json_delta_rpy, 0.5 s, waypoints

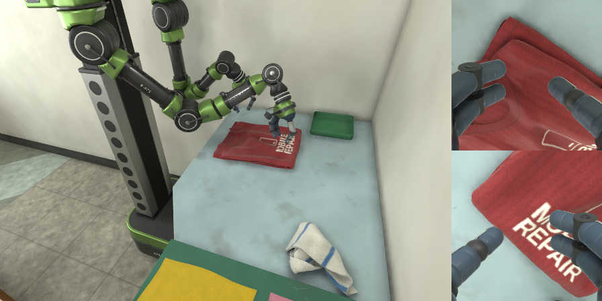R 644 -5 115, 0 0 -100, -82 57 0, 40, tips 0 -29 146, 12 28 147, -12 28 146. L 415 194 106, 0 0 -100, 88 48 0, 36, tips 0 28 145, 12 -26 147, -12 -26 147. Base. Camera 774 -838 676, -33 73 -60, 93 37 -6

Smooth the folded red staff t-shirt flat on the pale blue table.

{"right": {"position": {"x": -0.4, "y": 135.8, "z": -31.2}, "rotation": {"roll": 0.3, "pitch": 0.0, "yaw": 27.1}, "thumb": {"thumb_x": 0.0, "thumb_y": 0.1, "thumb_z": 0.0}, "index": {"index_x": 0.0, "index_y": -0.2, "index_z": 0.0}, "middle": {"middle_x": 0.0, "middle_y": 0.1, "middle_z": -0.1}}, "left": {"position": {"x": -53.0, "y": -0.9, "z": -31.6}, "rotation": {"roll": 0.0, "pitch": 0.1, "yaw": -6.7}, "grip": 0.28, "thumb": {"thumb_x": 0.0, "thumb_y": 0.3, "thumb_z": 0.1}, "index": {"index_x": 0.0, "index_y": -0.1, "index_z": 0.1}, "middle": {"middle_x": 0.0, "middle_y": -0.7, "middle_z": 0.4}}, "base": {"forward": 0.0, "left": 0.2, "turn_left": 0.0}}
